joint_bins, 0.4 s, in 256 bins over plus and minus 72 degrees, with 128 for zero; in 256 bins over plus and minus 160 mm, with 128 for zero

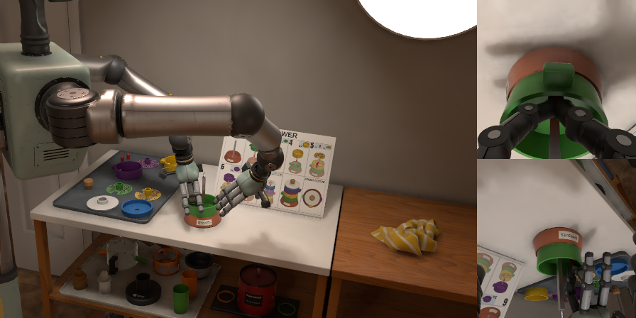R joints 96 30 -125 81 -31 30 -32, 604 -85 168, -4 54 -84, -100 -7 0, 126, tips 0 -75 145, 23 74 147, 0 74 147, -23 74 147. L joints 79 31 -106 92 -60 -18 34, 558 138 80, 19 -6 -98, 41 91 2, 0, tips 0 7 145, 23 -96 135, 0 -5 146, -23 -96 135. Torso joints 845. Base. Camera -217 -1292 937, 51 76 -39, 84 -53 6

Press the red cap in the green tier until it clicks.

128 128 128 127 128 128 128 255 128 128 128 128 128 128 128 128 128 128 128 128 127 127 128 126 129 128 127 0 128 132 129 128 129 130 128 122 130 128 129 128 128 128 128 128
